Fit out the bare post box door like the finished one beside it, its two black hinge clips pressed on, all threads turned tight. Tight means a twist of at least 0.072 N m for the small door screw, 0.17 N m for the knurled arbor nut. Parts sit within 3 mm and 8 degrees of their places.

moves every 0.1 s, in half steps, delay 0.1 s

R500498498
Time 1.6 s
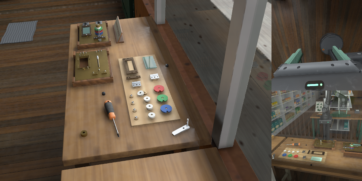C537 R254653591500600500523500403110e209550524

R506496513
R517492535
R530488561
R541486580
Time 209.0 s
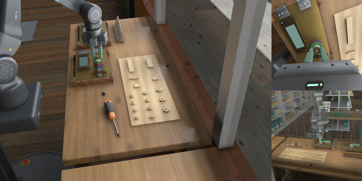C537 R446684559500600501598500480024e390556533

R500498498500618500500
R500498498500618500500
R500498498500618500500
R498498498500612500500
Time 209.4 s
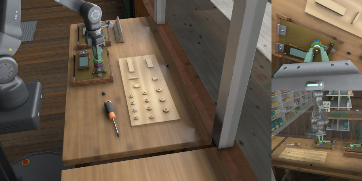C537 R446684560500600500548500412025e390556533

R498498498500586500500
R498500498500558500500
R498500498502544500500
R498500498502540500500
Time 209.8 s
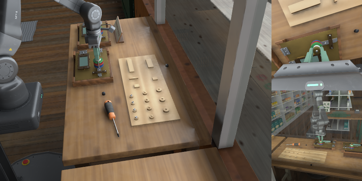C537 R446684559500600500493500400024e390556533

R498498498500540500500
R498498498500544502500
R498498498500572502500
R498498498500494500500
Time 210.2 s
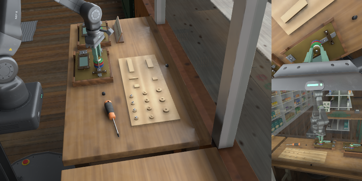C537 R446684559499600500461500408024e390556533

hold
hold
hold
hold
R498498498500542500500
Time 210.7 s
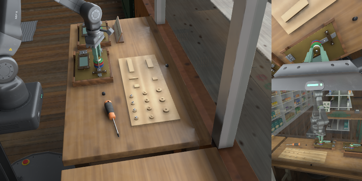C537 R446684559500600500469500405024e390556533

R498498498500580500500
R498500498500576500500
R498500498500550500500
R498500498500524500500
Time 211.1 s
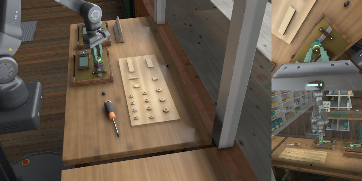C537 R446684559500600500434500425024e390556533

R498498498500510500500
hold
hold
R498498498500502500510
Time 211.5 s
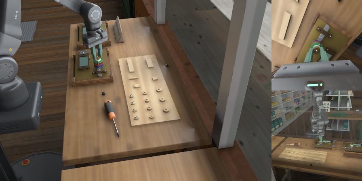C537 R446684559500600500426500432023e390556533

hold
hold
hold
hold
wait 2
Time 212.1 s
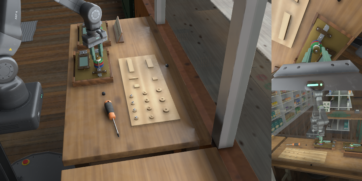C537 R446684559500600500426500433033e390556533

hold
R498484498
R500470498
R503470494
R508478485500498500497
R528480460500494500500
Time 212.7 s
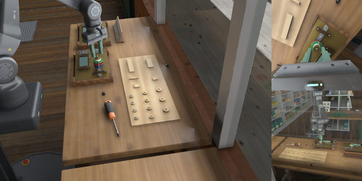C537 R446679559500600500426500433033e388554531

R546480434500486500500
R559484420500474500500
R561490416500464498500
R561494416498462498500
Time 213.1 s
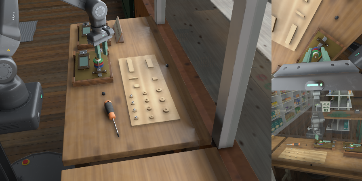C537 R455675547499600501434500425030e391554525

R559496416498464498500
R559500418498466500500
R559504418498468500500
R559508418500466498500
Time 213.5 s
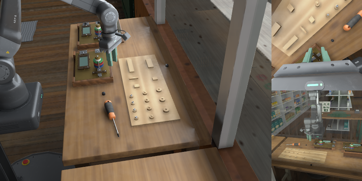C537 R469675529500600500456500410030e399556520

R557516420500464498500
R554526425498466500500
R548534435498472500500
R538548447498484498500
